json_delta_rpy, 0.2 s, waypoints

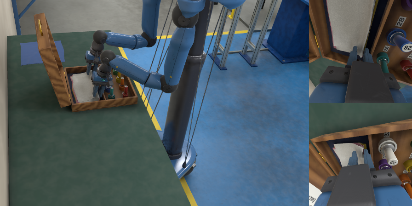R 405 -155 48, 22 -1 -97, -97 3 -22, 22. L 412 41 48, 23 -1 -97, -97 3 -23, 22. Base. Camera 724 1385 1162, -33 -69 -64, -93 34 11

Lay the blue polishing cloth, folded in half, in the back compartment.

{"right": {"position": {"x": -0.9, "y": 0.0, "z": 9.7}, "rotation": {"roll": -0.1, "pitch": 0.0, "yaw": 0.0}}, "left": {"position": {"x": -0.9, "y": 0.0, "z": 9.7}}, "base": {"forward": 0.0, "left": -0.1, "turn_left": 0.0}}
